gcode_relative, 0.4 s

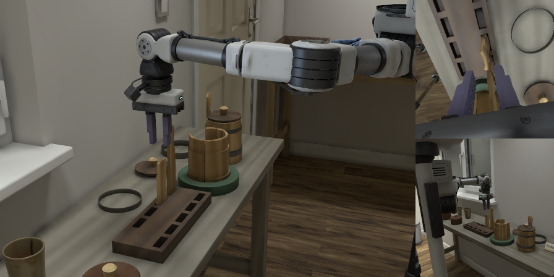R 742 265 194, -1 -1 -100, 100 0 -1, 26. Base. Camera 229 1261 613, 34 -87 -35, -93 -37 0

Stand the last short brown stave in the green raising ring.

G91 G1 X0.4 Y-0.2 Z-24.3
